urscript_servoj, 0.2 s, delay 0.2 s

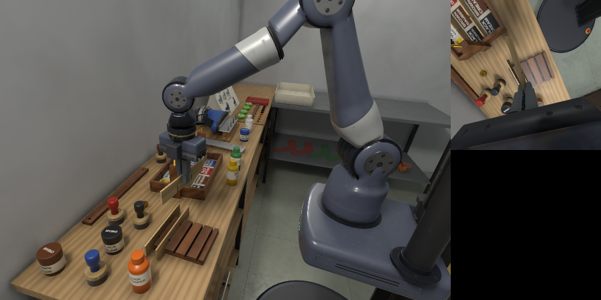R joints -19 35 86 -1 60 116, 491 148 195, 0 -1 -100, -99 11 0, 3. Torso joints 544. Base. Camera 209 639 564, 29 -84 -45, -94 -35 5
servoj([-0.3344, 0.6068, 1.4987, -0.0136, 1.0431, 2.0203])
rq_move(248)
set_torso([0.544])
set_base([0.000, 0.000, 0.0000])

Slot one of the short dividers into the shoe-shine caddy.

servoj([-0.1848, 0.6357, 1.4250, -0.0324, 1.1060, 2.1909])
rq_move(254)
